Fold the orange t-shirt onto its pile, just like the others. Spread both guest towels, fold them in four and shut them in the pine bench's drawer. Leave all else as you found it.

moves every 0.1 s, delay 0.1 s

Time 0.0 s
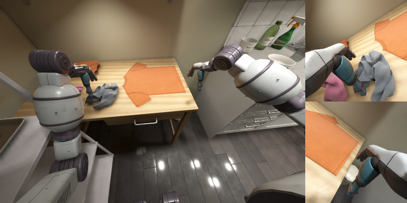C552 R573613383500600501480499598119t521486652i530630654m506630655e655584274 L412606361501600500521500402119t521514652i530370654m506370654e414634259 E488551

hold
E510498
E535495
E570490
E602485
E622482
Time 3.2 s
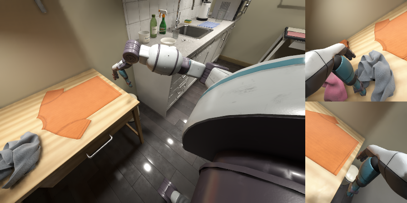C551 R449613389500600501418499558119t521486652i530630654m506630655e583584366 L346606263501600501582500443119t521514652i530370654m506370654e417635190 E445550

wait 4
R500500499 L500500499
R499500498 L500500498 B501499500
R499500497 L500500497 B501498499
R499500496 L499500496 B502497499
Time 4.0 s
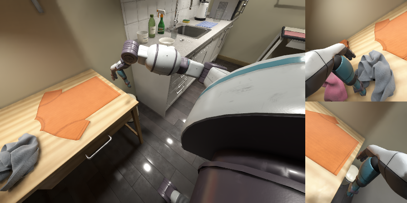C551 R447613388500600501418499557119t521486652i530630654m506630655e582585367 L346606262501600501582500443119t521514652i530370654m506370654e418635189 E445550

R499501495 L499500494 B502496499
R498500494 L499500492 B503495499
R497500493 L499501491 B503494499
R497500492500499500500 L499500491500499500500 B504493498
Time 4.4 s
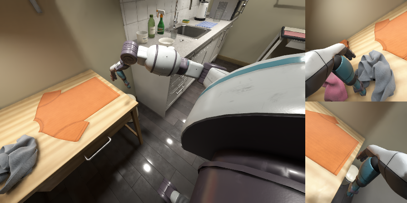C551 R447613386499600501418499557119t521486652i530630654m506630655e581585367 L345606259500600501582500443119t521514652i530370654m506370654e418635187 E445550

R497501490 L499500490 B505492498
R497500489 L499499488 B505492498
R496500488 L498500487 B505491498
R496500487 L498500485 B506490497
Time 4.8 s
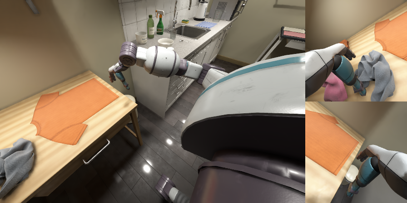C551 R446613382499600501418499557119t521486652i530630654m506630655e580586366 L345606255500600501583500444119t521514652i530370654m506370654e418635184 E445550

R496500486500499500500 L498500484500499500500 B506489497
R496500486 L498500484 B507489497
R495500485 L498500483 B507488497
R495500483 L498500481 B507488497
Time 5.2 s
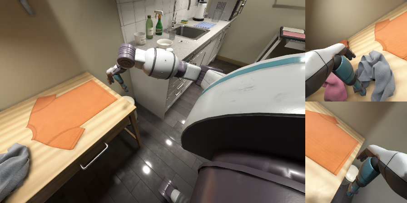C551 R444613377499600501417499556119t521486652i530630654m506630655e578588366 L344606249500600501583500445119t521514652i530370654m506370654e418636180 E445550

R495501483 L498500480500499500500 B507487497
R495500482500499500500 L498500480 B508486497
R495499482 L498500479 B509486496
R495500482 L498500479 B509485496
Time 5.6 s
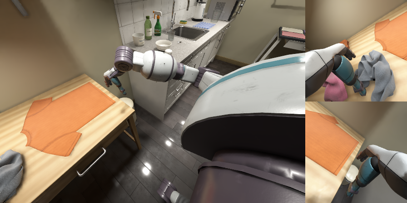C551 R442613370499600501417499555119t521486652i530630654m506630655e575591366 L343606241500600501584500445119t521514652i530370654m506370654e419637176 E445550

R494500480500499500500 L497500478499499499500 B509485496
R494500479 L498500477 B509485497
R495500480500499499500 L498500477500499500500 B509485496
R494500479 L498500477 B509484496
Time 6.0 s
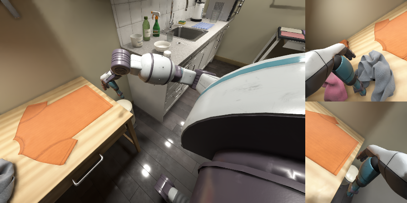C551 R440613362499600501416498554119t521486652i530630654m506630655e571594365 L343606232501600500584500446119t521514652i530370654m506370654e420637170 E445550

R495500480500499500500 L498500477500499500500 B509484496
R495501479 L498500477 B509484496
R495500479 L498500476500499500500 B509484496
R494499479500499500500 L498500476500499500500 B509484496
